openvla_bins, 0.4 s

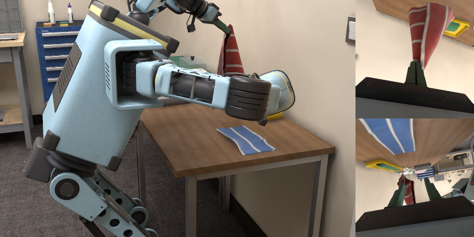R 229 -61 1430, -30 10 95, -93 17 -31, 49. L 187 -341 1587, 76 48 43, -35 -25 90, 2. Base. Camera 1381, -1 -94 -34

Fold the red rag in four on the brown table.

128 122 131 137 131 143 114 131 130 121 138 137 135 4 128 128 128
